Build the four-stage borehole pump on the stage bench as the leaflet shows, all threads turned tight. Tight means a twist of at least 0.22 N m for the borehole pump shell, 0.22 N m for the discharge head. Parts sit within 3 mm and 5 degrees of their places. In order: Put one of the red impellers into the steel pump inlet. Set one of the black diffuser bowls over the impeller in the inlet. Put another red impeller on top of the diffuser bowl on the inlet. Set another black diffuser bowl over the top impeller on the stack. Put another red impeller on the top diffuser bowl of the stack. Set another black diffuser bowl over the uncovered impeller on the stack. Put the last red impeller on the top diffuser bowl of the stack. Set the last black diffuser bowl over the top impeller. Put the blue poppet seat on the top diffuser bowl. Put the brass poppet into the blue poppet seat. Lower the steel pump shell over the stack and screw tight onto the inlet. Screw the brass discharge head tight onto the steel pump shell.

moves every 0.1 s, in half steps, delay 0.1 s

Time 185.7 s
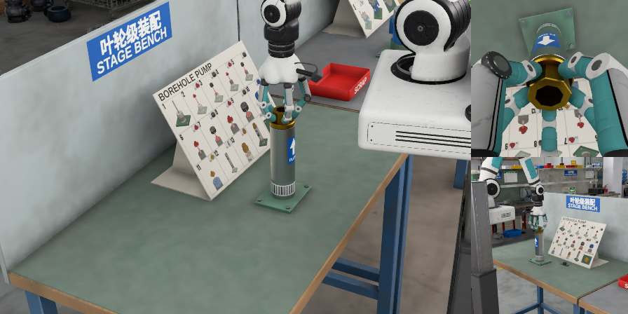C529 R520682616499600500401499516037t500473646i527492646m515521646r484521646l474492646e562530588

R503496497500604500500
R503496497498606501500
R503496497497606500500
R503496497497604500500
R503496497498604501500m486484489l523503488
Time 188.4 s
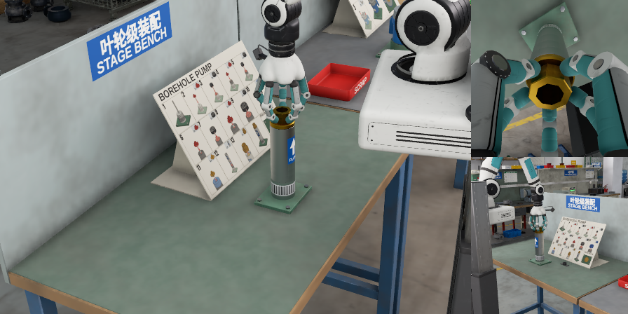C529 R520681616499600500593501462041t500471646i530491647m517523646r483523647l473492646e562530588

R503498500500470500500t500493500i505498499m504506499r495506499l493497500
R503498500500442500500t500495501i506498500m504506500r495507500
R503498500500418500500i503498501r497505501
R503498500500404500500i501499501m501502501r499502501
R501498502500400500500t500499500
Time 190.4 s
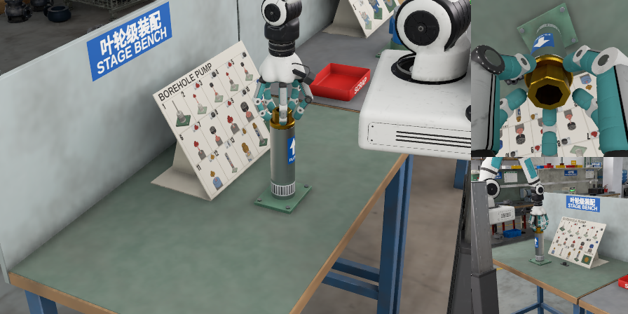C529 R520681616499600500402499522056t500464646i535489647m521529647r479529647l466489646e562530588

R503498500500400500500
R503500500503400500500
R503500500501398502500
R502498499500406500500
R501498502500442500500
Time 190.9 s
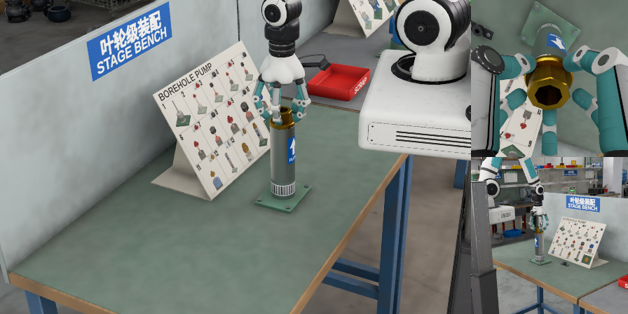C529 R520681616499600500426499432056t500464646i535489647m521529647r479529647l466489646e562530588

R501498502500480500500
hold
hold
R503502500t500503500i496501500m498497500r502497500l503501500
R503504500t500505500i495502500m497496500r503496500l504501500
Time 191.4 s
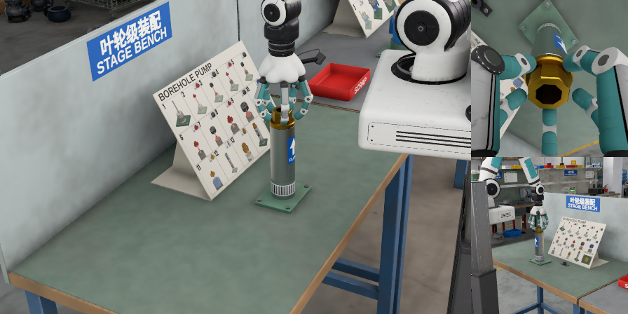C529 R520681616499600500446499416056t500464646i535489647m521529647r479529647l466489646e562530588

Ri495502500m497496500r503496500
Rt500505500i495502500m497496500r503496500l504501500
Rt500505500i495502500m497496500r503496500l504501500
Rt500505500i495502500m497496500r503496500l504501500
Rt500502500i495502500m497496500r503495500l499500500
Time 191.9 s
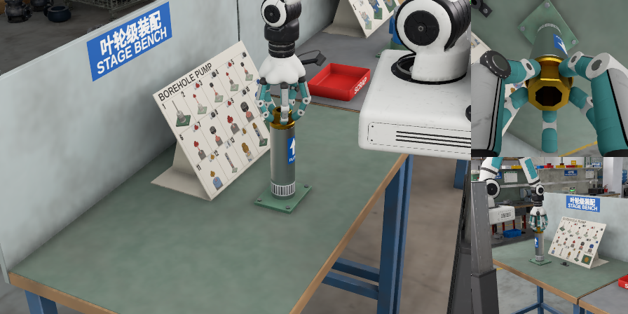C529 R520682616499600500446499416042t500471647i527491647m517523647r483524647l471490647e561530589

Ri498500499m499498499r501498499l501500499
Rt500507497i490503495m494492495r506492495l510503496
Rt500513494i482505491m489485491r511485491l519506492
Rt500517492i478507488m486481488r514481488l523508489
R503498500500504500500
R503498500500530500500
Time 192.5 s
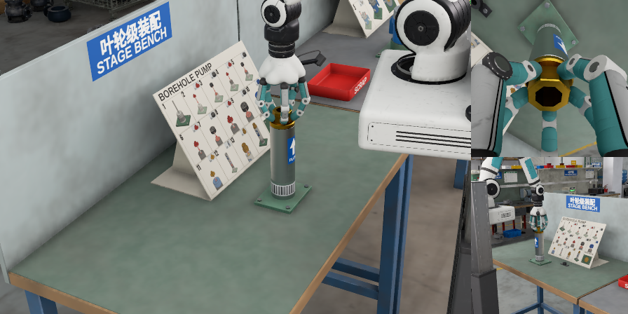C529 R520682616500600500446500416037t500473646i525492646m516521646r484521646l473491646e561530589

R502498499500560500500
R502498499500584500500l521507489
R503498500500600500500
R503498500500606500500
R503498500498606501500
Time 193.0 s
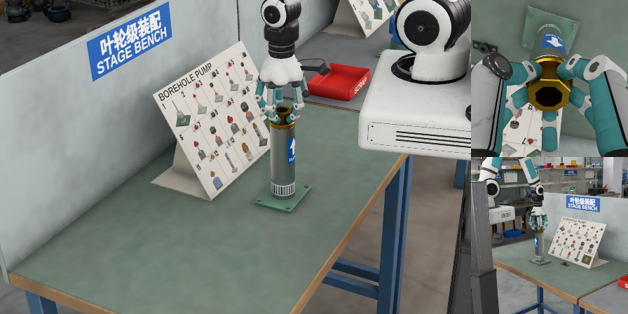C529 R520682616500600500404500471037t500473646i525492646m516521646r485522646l473491646e561530589

R503498500498604501500
R503498500500604500500
R503498500500606500500
R504496499498606501500
R504496499498606501500
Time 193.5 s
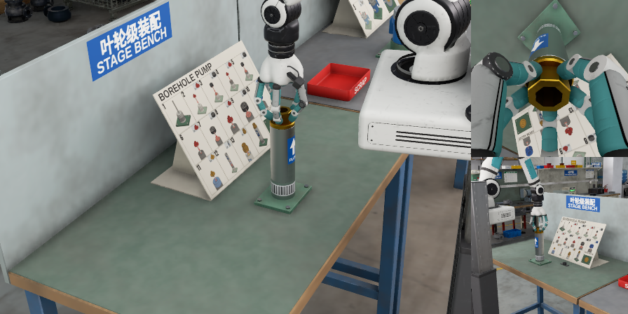C529 R520682616499600500424499565037t500473646i525492646m516521646r485522646l473491646e561530589

R504498499499606498500i478506488m485483488l521506489
R504496499499604498500
R504496499498604501500
R504496499498606501500
R504496499500606500500
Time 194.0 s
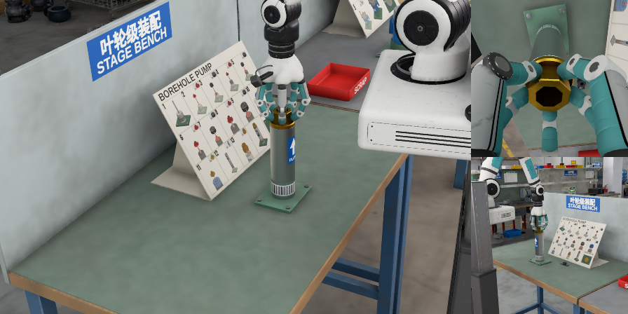C529 R520682616499600500514500599037t500473646i525492646m516521646r485522646l473491646e561530589

R503496497499606498500
R503496497498602501500
R503496497498586501500
R503496497500568500500m483484488r510480488l521504490
R502496499500560500500i478508488m481485488l520502491
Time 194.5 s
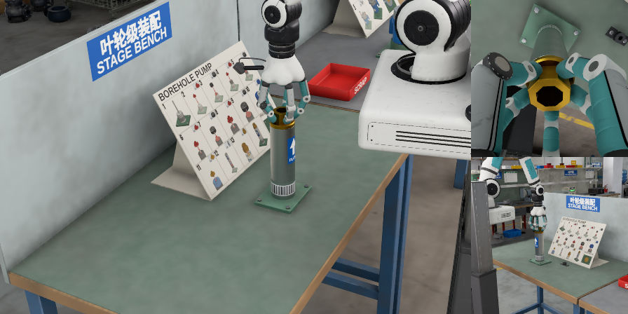C529 R520682616499600500586501551038t500473646i525490646m519520646r487523646l474493645e561530589

R502496499498556501500i478509488m480486488r507479489
R503496500498536501500t500516492i479511488m478487488r506478489
Ri481513489m475489488r503475489l519500492
Ri483515489m475490488r502474488l520499491
Ri484516489m475491488r502473488l522498490
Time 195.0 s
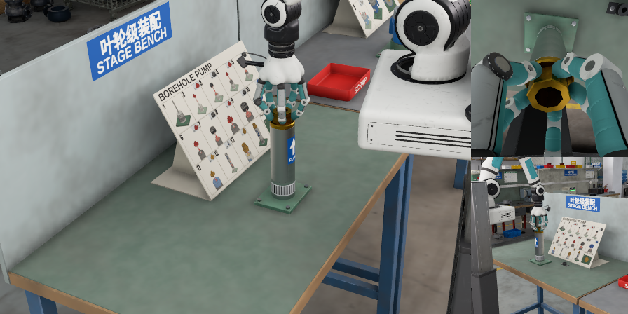C529 R520682617499600500597501523038t500473646i522488646m520518646r489525646l473494646e561530589

R505496496500506500500
R505496496500520500500i485517490m474492488r501473488l523497490
R505496496500534500500
R505496496499542498500t501516492i486517490m473493488r499471487l523495489
R503498495499540498500t501516492i485520489m482487489
R502498496500528500500t501516492i486522488m485486490
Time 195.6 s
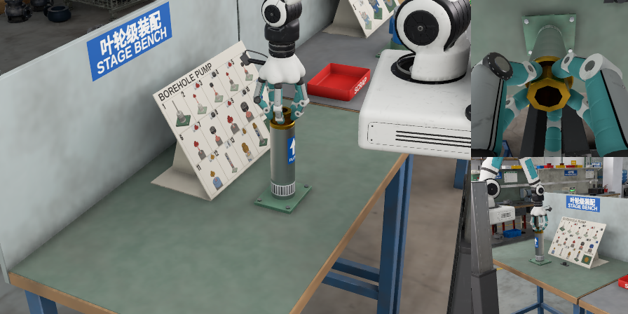C529 R520682617499600500600501504037t500473646i522487646m512523645r490525646l473494646e561530589

hold
Rt501516492i486524488m484486489l524493489
hold
Rt500512494i487516491m488489492r500478491l518498492
R502496496t500504498i496505498m496496498r501493498l506498498
Rt500499500i501500500m500501500r499500500l499500500
Rr499500500
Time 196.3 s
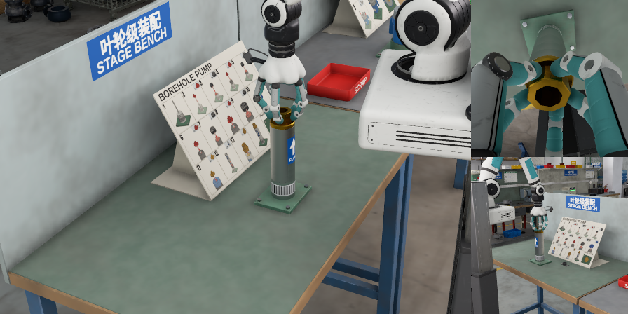C529 R520682617499600500600501494038t500473646i522485646m514522646r492526646l473495646e561530589

Rt500499500m499501500r498500500l499499500
Ri500501500r498500500l499499500
R503494500t500497500i502501500m500502500r497501500l497499500
R503482500t500494500i509501499m503505499r492504500l494497500
R502468499t500490500i514500499m507509499r487506500l491495500
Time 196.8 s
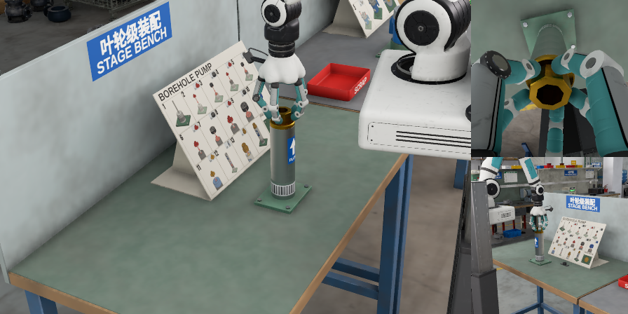C529 R520681616499600500600501492043t500471646i525484647m516525647r490528646l471493646e562530588

R503446497t500491500i514502500m507508500l492495501
R503428500i508502501m505505501r492503501
R504416502r496500501
R503414500
R503422500m501500500
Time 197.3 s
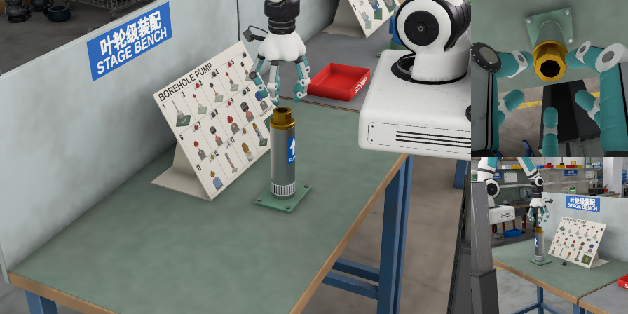C529 R520666616499600500600501492065t500460646i539487646m523533646r477533647l462488647e575525579

R501436502
R501454502
R501470502
R501484502
hold
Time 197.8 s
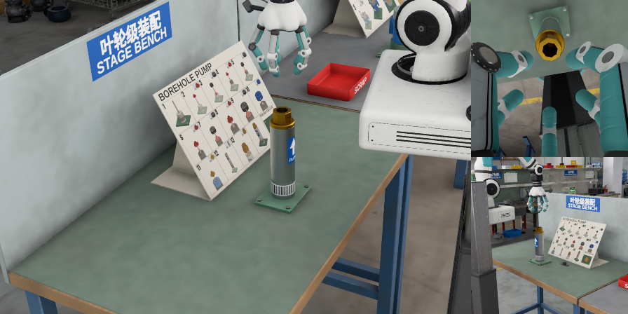C529 R520650616499600500600501492065t500460646i539487647m524533646r476533647l462488647e586523572

hold
hold
hold
hold
hold
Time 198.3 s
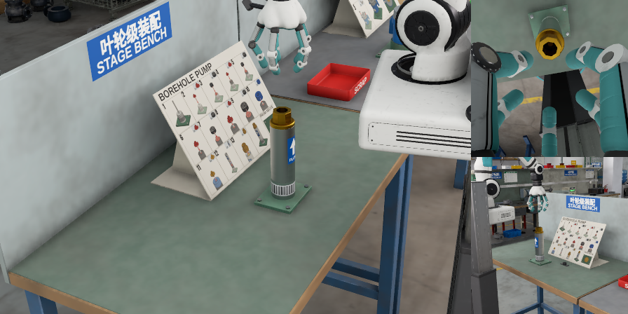C529 R520650616499600500600501492065t500460646i539487647m524533646r476533647l462488647e586523572

hold
hold
hold
hold
hold
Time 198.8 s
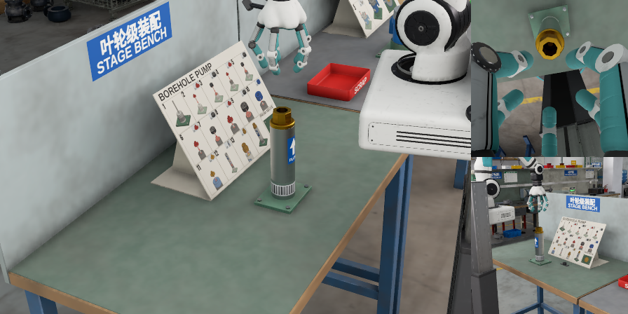C529 R520650616499600500600501492065t500460646i539487647m524533646r476533647l462488647e586523572

done
